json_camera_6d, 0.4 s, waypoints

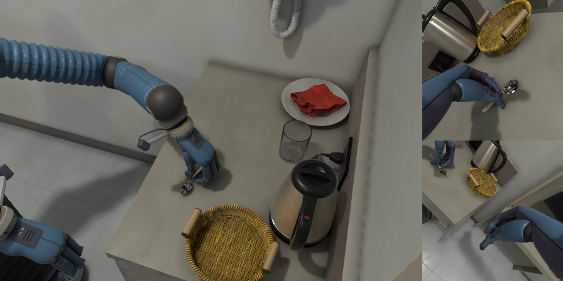R -298 233 732, -4 63 78, 98 18 -9, 20, tips 15 24 144, 23 59 142, 6 59 142, -11 60 137. L -48 92 1011, -9 59 80, -87 -44 22, 20, tips 15 -25 144, 23 -60 142, 6 -60 142, -11 -61 137. Camera 1613, -1 -64 -77
{"right": {"position": [-0.298, 0.233, 0.732], "rotation": [0.200, -0.757, 0.622, 0.979, 0.183, -0.092], "gripper": 0.020, "thumb": [0.015, 0.024, 0.144], "index": [0.023, 0.059, 0.142], "middle": [0.006, 0.059, 0.142], "ring": [-0.011, 0.060, 0.137]}, "left": {"position": [-0.048, 0.092, 1.011], "rotation": [-0.482, 0.675, -0.559, -0.871, -0.438, 0.222], "gripper": 0.020, "thumb": [0.015, -0.025, 0.144], "index": [0.023, -0.060, 0.142], "middle": [0.006, -0.060, 0.142], "ring": [-0.011, -0.061, 0.137]}}

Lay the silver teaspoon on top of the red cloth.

{"right": {"position": [-0.299, 0.234, 0.733], "rotation": [0.200, -0.757, 0.622, 0.979, 0.183, -0.092], "gripper": 0.021, "thumb": [0.015, 0.024, 0.145], "index": [0.023, 0.059, 0.142], "middle": [0.006, 0.059, 0.142], "ring": [-0.010, 0.060, 0.137]}, "left": {"position": [-0.048, 0.093, 1.011], "rotation": [-0.468, 0.682, -0.563, -0.879, -0.427, 0.214], "gripper": 0.006, "thumb": [0.015, -0.032, 0.144], "index": [0.023, -0.051, 0.143], "middle": [0.006, -0.052, 0.142], "ring": [-0.011, -0.053, 0.137]}}
